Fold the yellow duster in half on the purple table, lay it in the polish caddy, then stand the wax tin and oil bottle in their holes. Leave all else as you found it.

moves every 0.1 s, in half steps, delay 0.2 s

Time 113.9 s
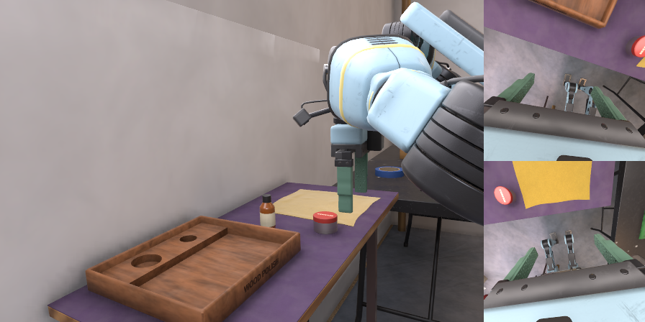C510 R597527479500600500548500588110e646501532 L545548400499600500548500588110e549515325

hold
B505502495
B517507483
B531512469
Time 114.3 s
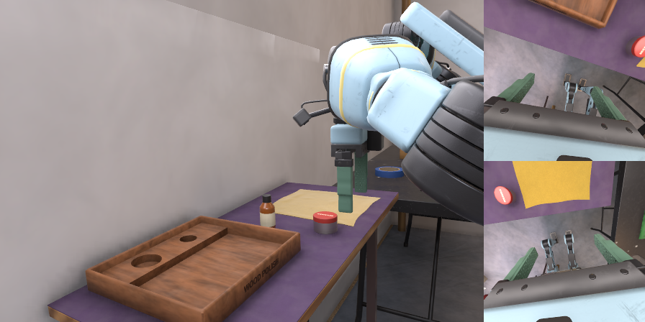C510 R597527479500600500548500588110e646501532 L545548400499600501548500588110e549515325

B543516458
B547518453
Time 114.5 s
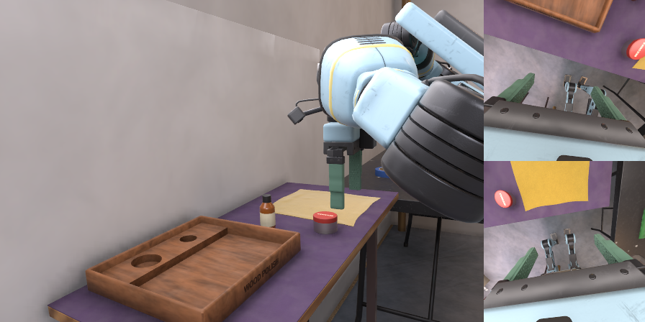C510 R596526481500600500551500586110e646501532 L541547404499600501551500586110e545515328

B544517456
B534513466
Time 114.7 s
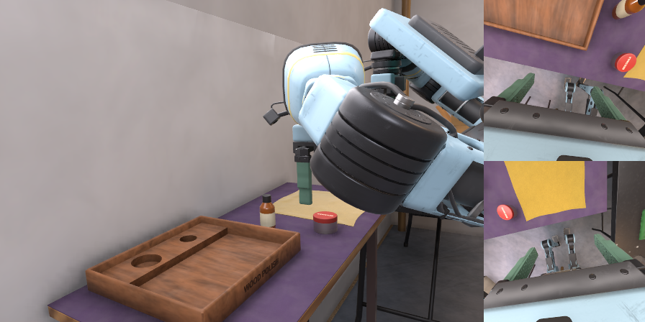C510 R590527488500600500557500582110e645501535 L530548415499600501557500582110e531515337

B519507481
hold
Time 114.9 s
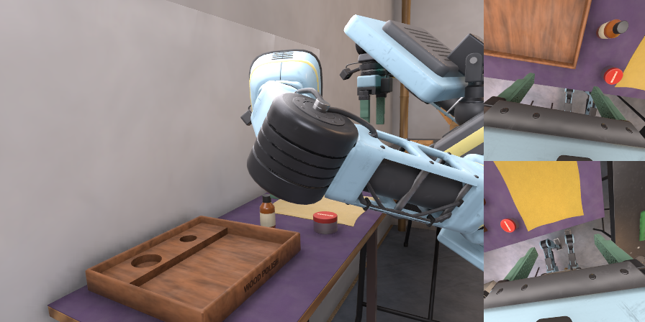C510 R585527495500600500562500578110e643501538 L520548425500600500562500579110e516515348

hold
hold
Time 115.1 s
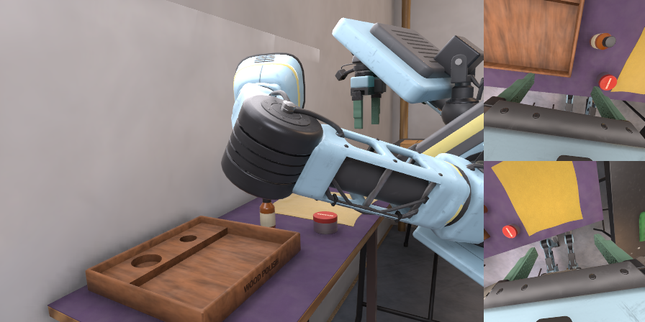C510 R583527497501600499564500577110e643501540 L517548430500600500564500577110e509515355

hold
hold
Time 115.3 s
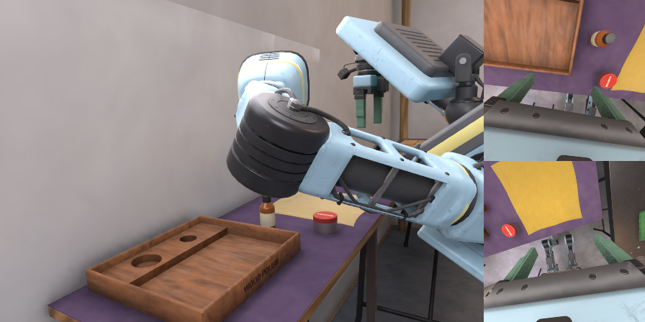C510 R585527496500600500564500577110e643501540 L519548428499600501563500577110e509515355

hold
hold
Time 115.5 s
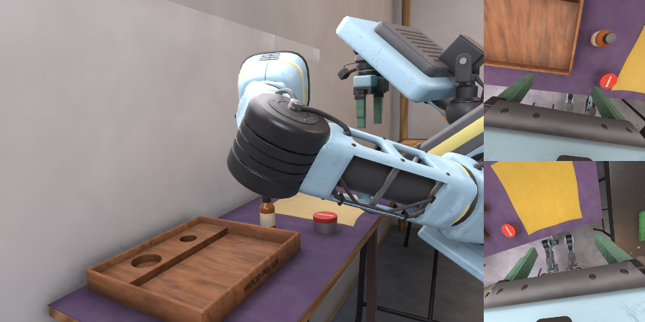C510 R585527497500600500564500577110e643501539 L519548429499600501563500577110e510515354

hold
hold
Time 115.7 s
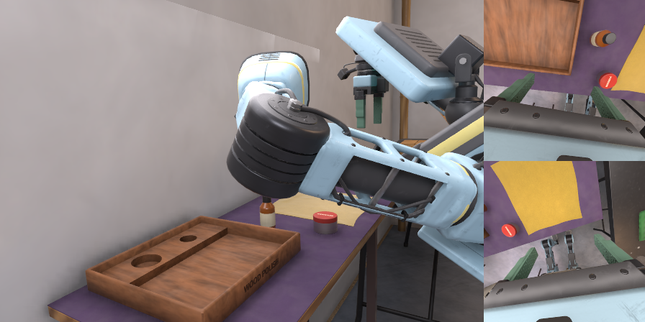C510 R585527497500600500564500577110e643501540 L519548429499600501563500577110e509515354

R484510519500518500491 L501500530500518500491
R466522540500538500476 L500502565500538500476
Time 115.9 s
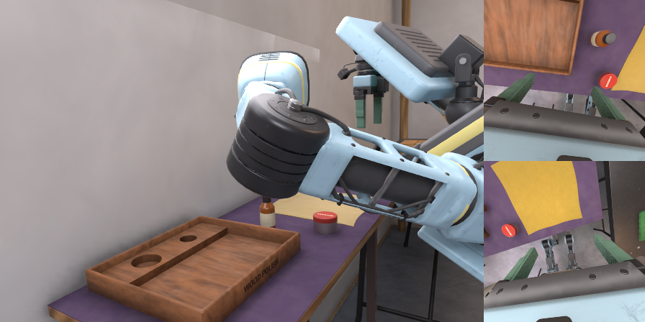C510 R585527497500600500564500577110e643501540 L519548429499600501563500577110e509515354

R451534562500554500500 L500504597500554500500
R440540573500564500476e490514504 L499502614500564500484
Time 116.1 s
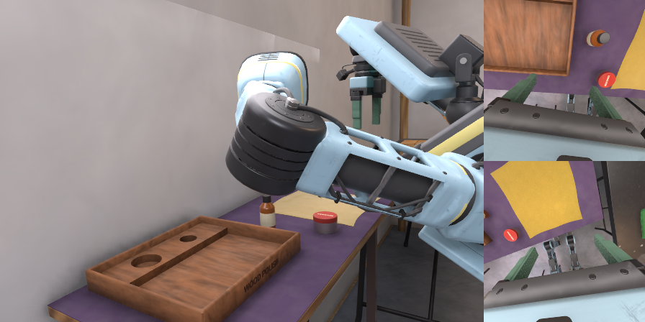C510 R582528499500600500570500571102e643501540 L519548433499600501570500571094e509515357

R437542576500568500500e485510500 L501502621500570500500
R436542578500572500484 L501504626500572500484
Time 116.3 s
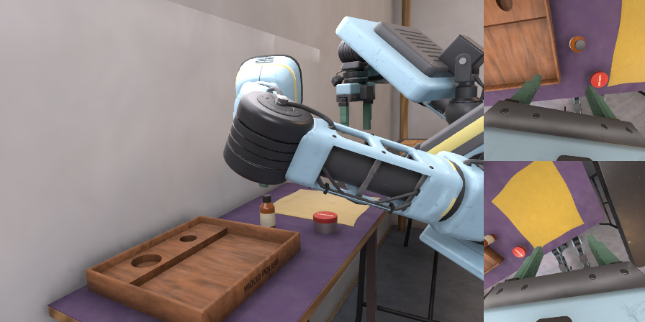C510 R576532506500600500584500554080e642503540 L519548444500600500584500554079e508514367

R435542580502574501500 L500504627502572501500e523498619
R434544579502572501483 L499504625502572501482e533502617
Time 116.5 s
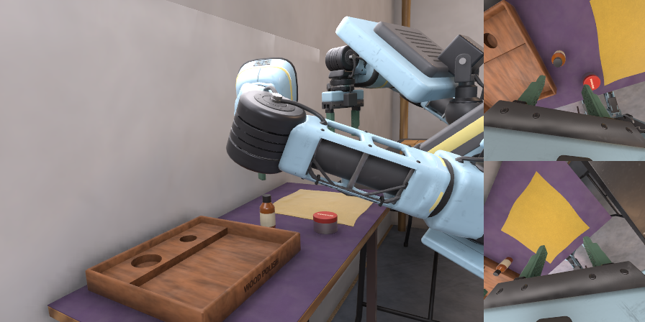C510 R569537515501600499595499530064e640504540 L519549458500600500596500529065e508514380

R435548575502574501500 L499508620502574501500e542506616
R439554570502572501490 L496518613501572498490e547514607
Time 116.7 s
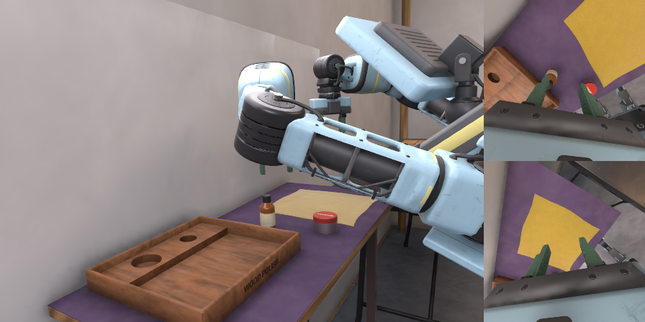C510 R562541524501600500600499502050e636506540 L519549472500600500600500503049e510514393

R447564561500558500500 L490536593501558498500
R455576549501542498497 L486558572501542498497
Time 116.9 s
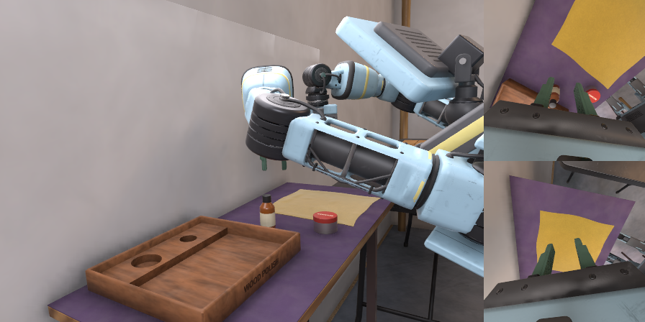C510 R555547532501600499597499475034e631508539 L519551484501600499597499475033e514515406

R462588534499530497500 L481578548501530498500
R469590522499520497500 L476586527499520497500
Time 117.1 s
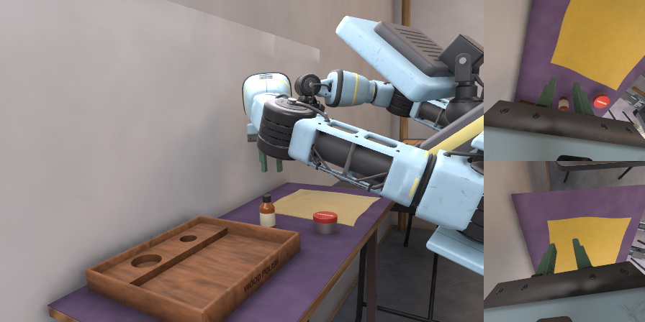C510 R550554538502600499590498456029e627511538 L518555494502600499590498456029e519517417

R479580515499514497500 L479578515499514497500
R485560509499510497500 L485560511499510497500
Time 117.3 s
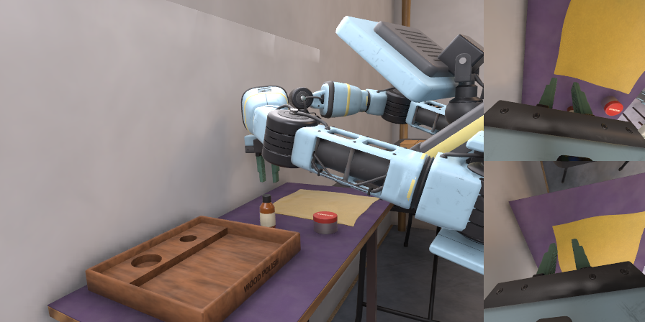C510 R546564541503600498585497447030e622516538 L516564498503600498585497447029e522522423

R492532503 L491532505
R497510501500500500497 L497508501500500500497
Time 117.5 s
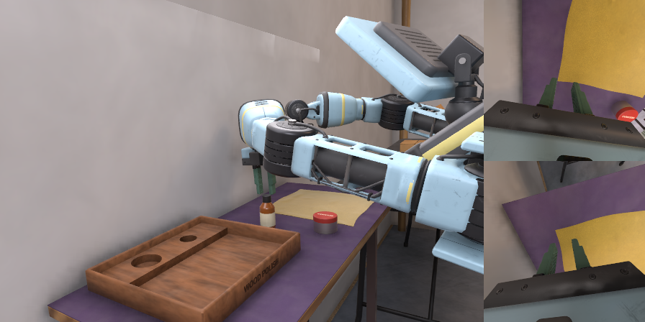C510 R544572543504600497582495443030e620521538 L513572500504600497582495443029e522527425

hold
hold
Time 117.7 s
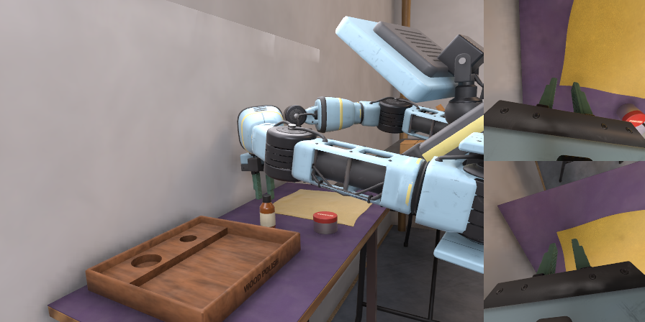C510 R543575543505600497581495442030e618523537 L513575500504600497581495442029e522530426

hold
hold
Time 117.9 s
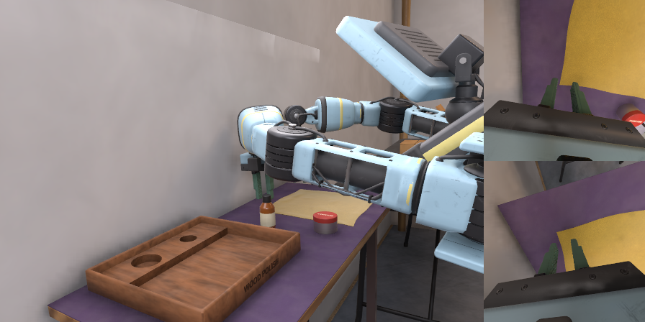C510 R543575543505600497582495442027e618523537 L513575500504600497582495442026e522530426

hold
R498504499 L501506503
R494514498 L504518506
R493524497 L505530509
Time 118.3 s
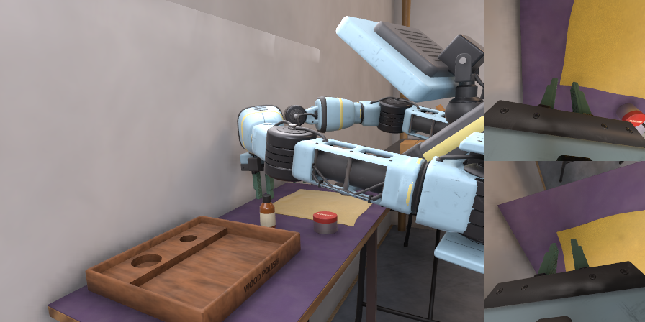C510 R543575543504600497582495442027e618523537 L513575500504600497582495442026e522530426

R494530500499498502500 L503534508502498501500
R496530499 L502532505
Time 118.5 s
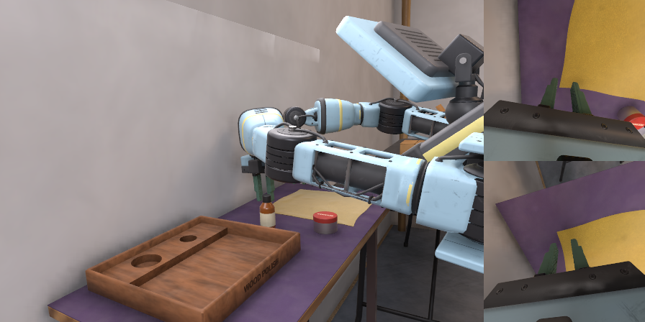C510 R543577543504600497582495442027e618524537 L513577501504600497582495442026e522531426

R498526499 L500530500
R500520500 L500524500
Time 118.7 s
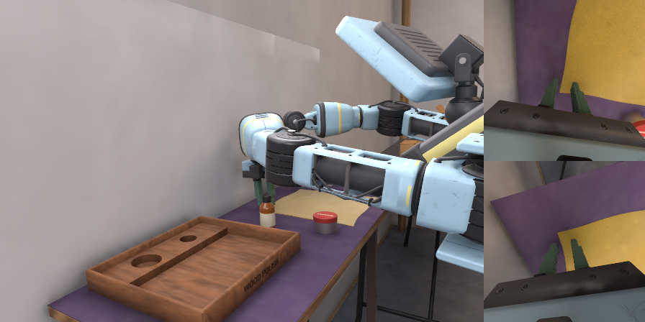C510 R542580543504600497582495443027e617526537 L514581502504600498582495443026e522533426

R500514500
R500514500 L498516499
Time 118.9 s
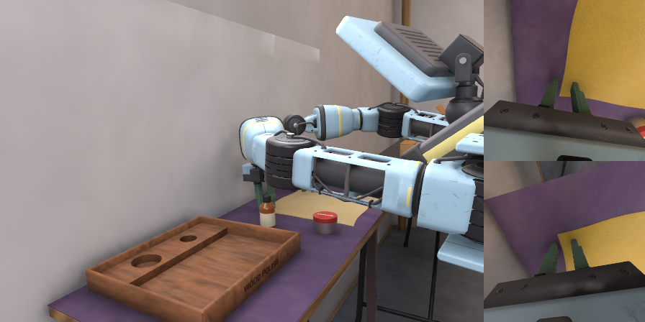C510 R542583542503600497582495443026e617527538 L514583502504600498582496443026e522534426

L498512499
R500512500
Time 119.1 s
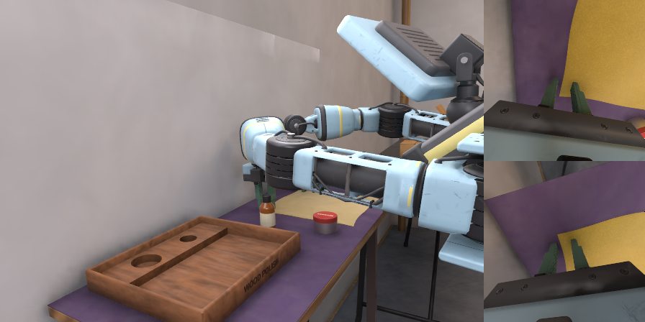C510 R542583542503600497582496443027e617527538 L514583502503600499582497443026e521535426

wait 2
R500512500499500497492 L500510500498500499492
R498510499
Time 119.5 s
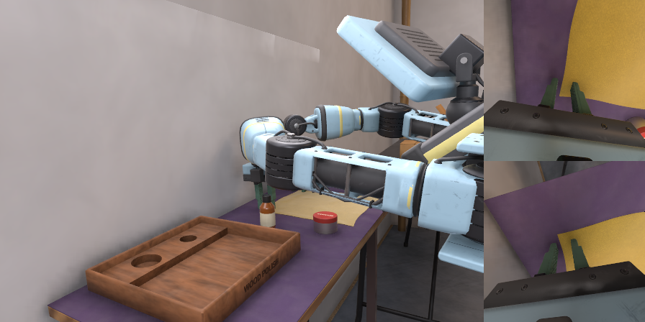C510 R542583542503600497582496443026e618527538 L514583502503600498582496443026e521535426

R501510498499500497487 L502508501497500497489
R500510500 L500508500
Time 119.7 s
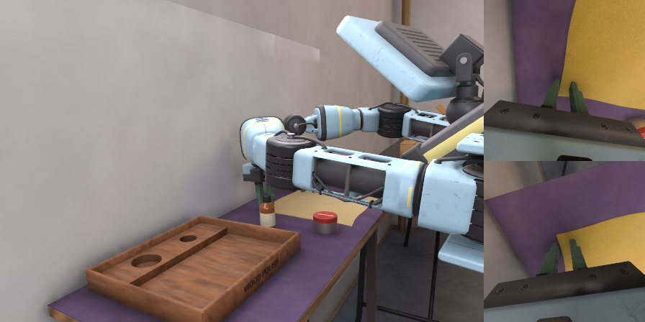C510 R542583542503600498582496443019e617527538 L514583502503600498582496443019e521535426

R502510501498500499494 L498508499500500500494
R500510500500500500494 L500508500500500500494
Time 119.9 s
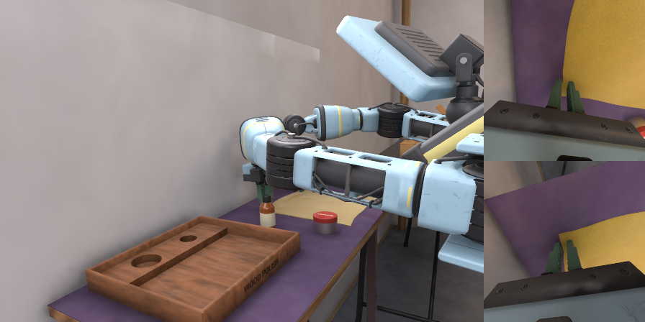C510 R542583542504600498582496443011e617527538 L514583502504600497582495443011e522535427

L502510501
R501510498
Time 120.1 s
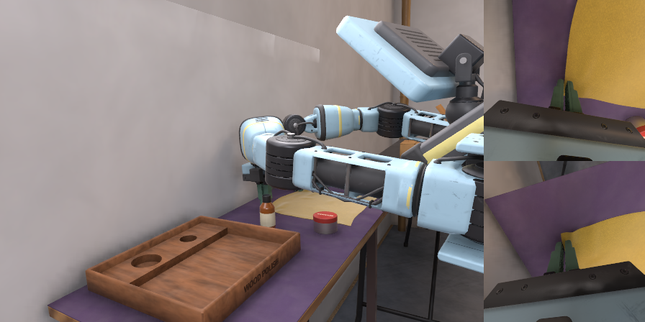C510 R541582542503600497582496443006e617527538 L513583502504600498582496443005e522534426

L502508501
R503510499498500499490
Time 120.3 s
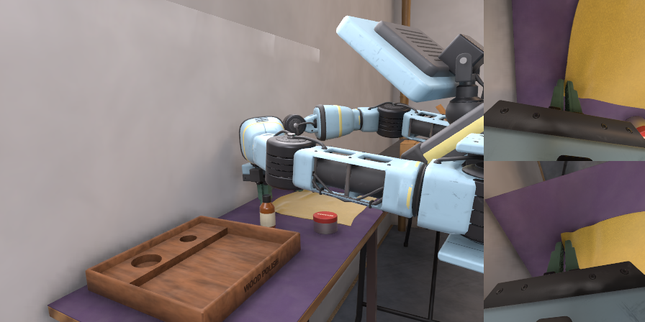C510 R541582542503600498582496443006e617527538 L514583502504600498582496443004e522535427

hold
hold
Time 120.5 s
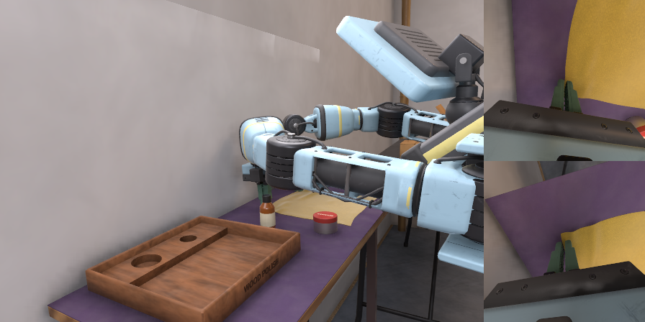C510 R541582542503600498582496443006e617527538 L514583502504600498582496443004e522535427

hold
hold
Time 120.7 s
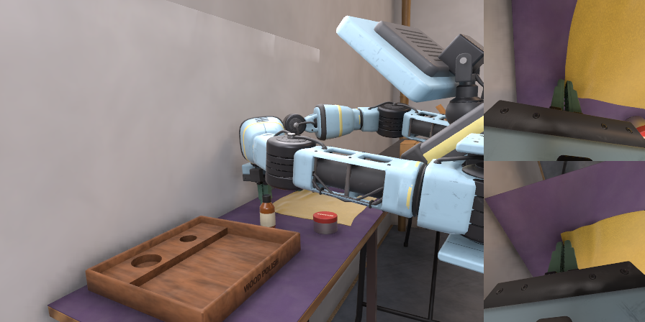C510 R541582542502600497582496443004e617527538 L514583502504600498582496443004e522535427

hold
R514492493501500498505 L514488493500500500497
R528470485503500499500 L526464483501500503500
R545446475504500501500 L542442472504500506500
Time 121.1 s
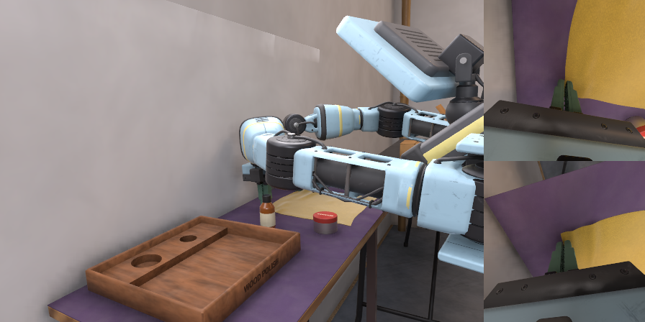C510 R542582542503600497582496443003e617527538 L514582502504600498582496443003e522535427

R555432464505500504505 L554430463504502506500
R564434455505500504500 L564434455502502505500e482460460
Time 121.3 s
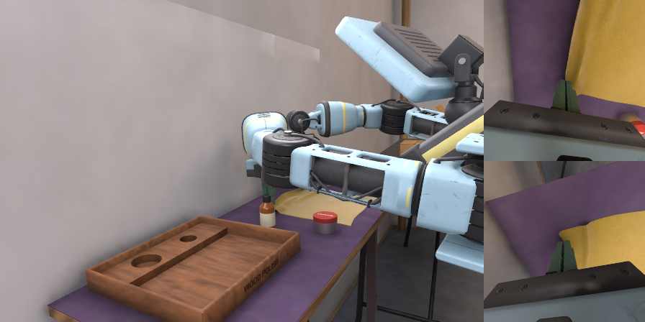C510 R545578540503600499582497443002e620525539 L517578500502600499582497443001e520533424

R570444449503500503500 L572444449502500505505e483462461
R576456446503500503500 L576456445502500505500e487470467
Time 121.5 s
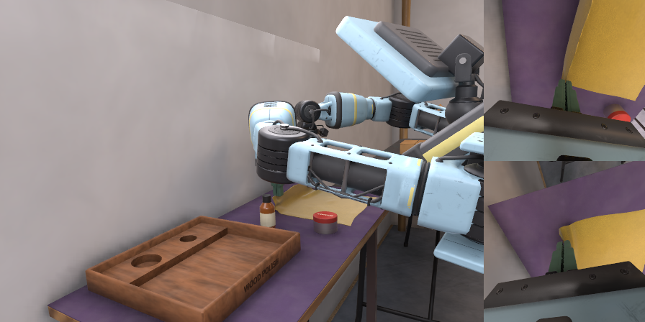C510 R552570536500600501582500443002e627520542 L524570495500600500582501443001e518529420

R579466443502500505500 L582468442503500503500e487478467
R578492445500500504500 L582494442503500503500e488488471
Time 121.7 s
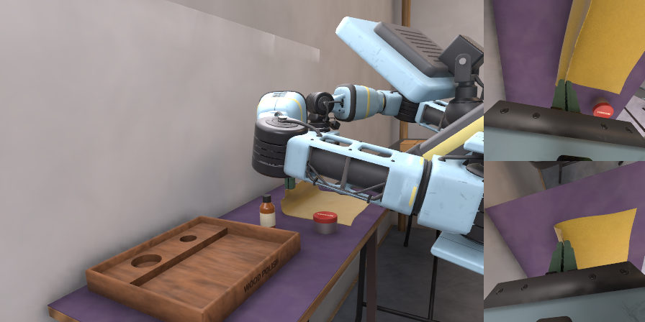C510 R560565530499600502582502443002e634517544 L532564490497600502582503443001e516525415

R576514446503500503500e555516520 L582516442502500505500e491496479
R570534450503500503500 L577536447500500504500e492506488
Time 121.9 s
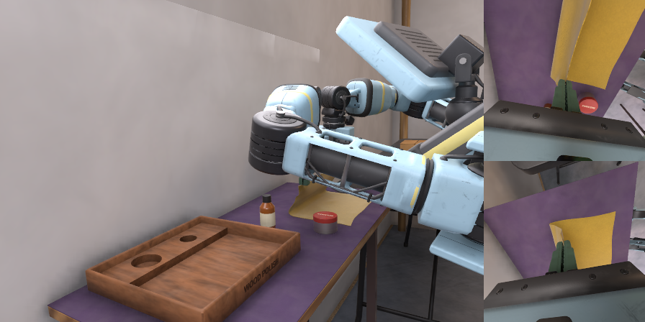C510 R568562524496600503582505443002e642514546 L541562483496600504582506443001e514522412

R563550456503500503500 L571550451501500503500e494514498
R553554465 L558554459501500503500e495518502
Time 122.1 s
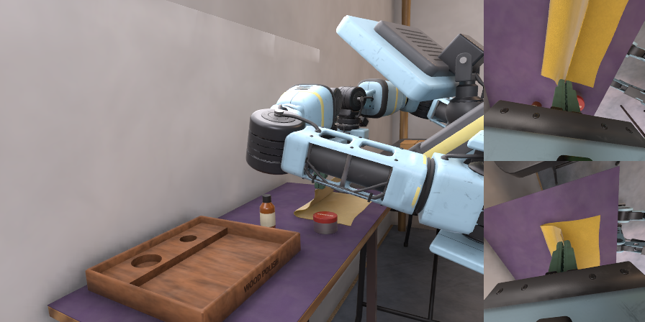C510 R576564518495600505582507444002e648515548 L550564477493600505582508443001e513521409

R542554470e516512504 L546556467e498520506
R533552477e514522508 L536554476
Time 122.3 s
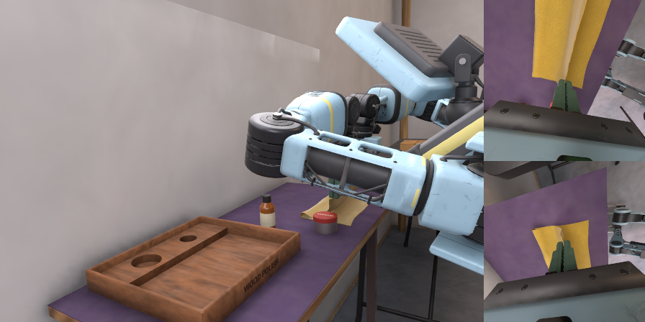C510 R583570514493600506582509444002e653518550 L557570472492600506582510443001e513523409

R524542484499500502512 L524544484500500500512
R515526491 L512524492
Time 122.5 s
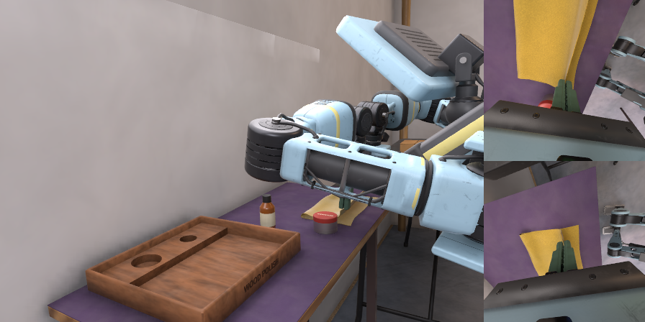C510 R587576511494600506582509444002e655519551 L562576469492599506582510443001e512525409

L503506497
L501502498
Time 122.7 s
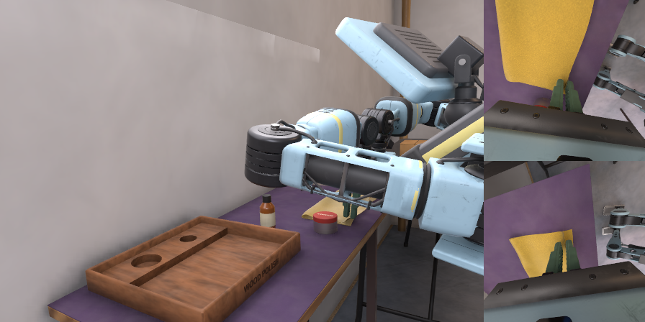C510 R590580510493600505582509443014e657522552 L564580467492599506582510443013e512528410

hold
hold
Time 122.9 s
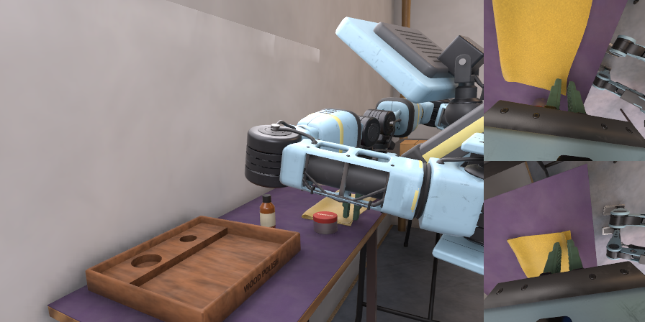C510 R590580509493600505582509443014e657523552 L564580467492599506582510443013e512528410

hold
R516496487497500497512 L516496487496500494513
R531490478495500491513 L531488478493498491500
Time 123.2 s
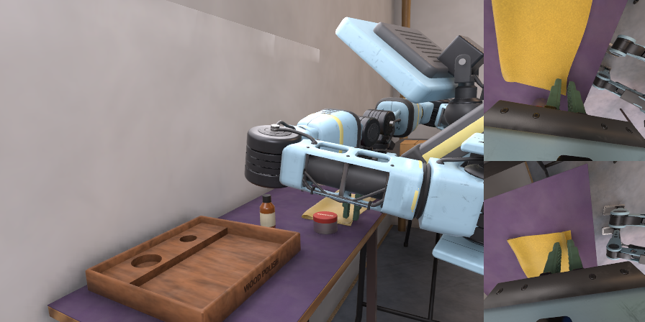C510 R590580509493600505582509443014e657523552 L564581467492599506582510443013e512528410

R517468490493500491500 L515466489491498490500
R488450508491500490500 L487450510492500488500e499480491
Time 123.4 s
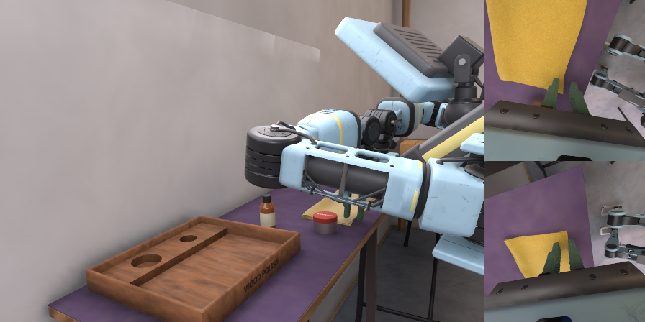C510 R593579507496600504582506443027e658522552 L568579465496600503582505443026e512528411

R452464533493500491500 L452466534494500489500e497492490
R428492551497500492500 L423492551496500494500e494512493
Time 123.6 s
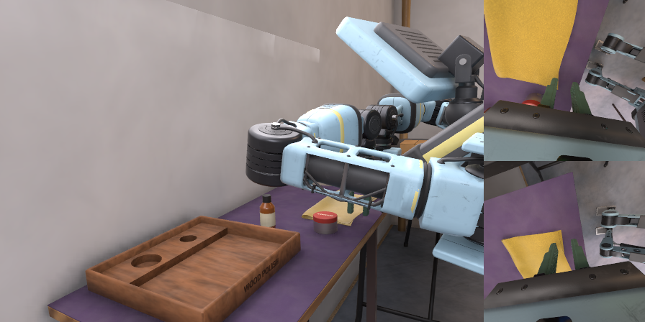C510 R593575507498600501582502443027e658522552 L567575465498600501582502443026e513527411

R418510558498500495500 L413508560497500497500e496520500
R420510558497500497500 L416512559497500497500e501516509
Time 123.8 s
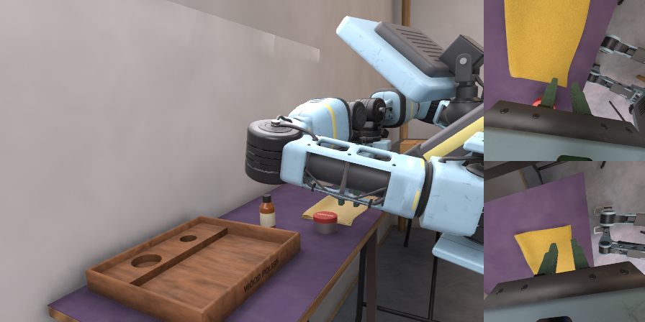C510 R587572511501600499582498443027e655520551 L561572469502600499582498444026e512526409

R433508548 L430510550499500497500e504512512
R449506535500500500500 L446504537501500498500e504506510
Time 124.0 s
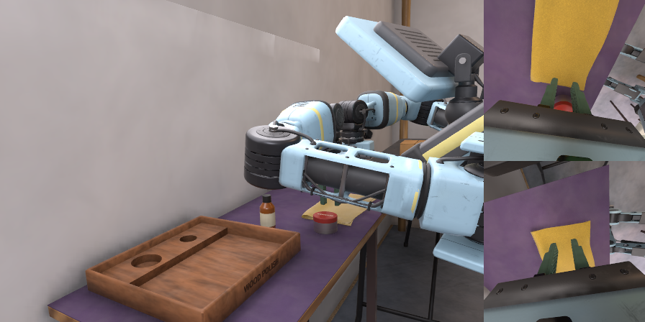C510 R578573517504600498582496443027e649521550 L551574476503600497582496444026e512528409

R473504519 L470502520
hold
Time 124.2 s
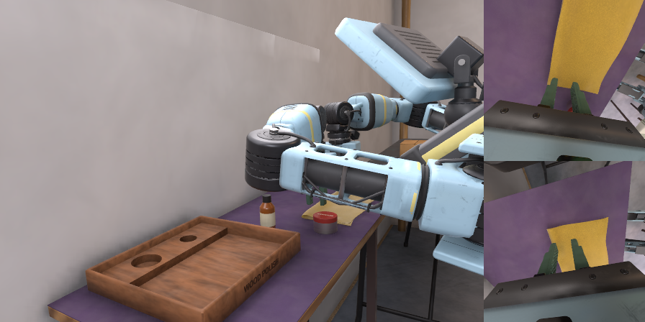C510 R571574522504600497582495443027e644522549 L544574481505600497582494444026e512530411

hold
R500500500500500500500
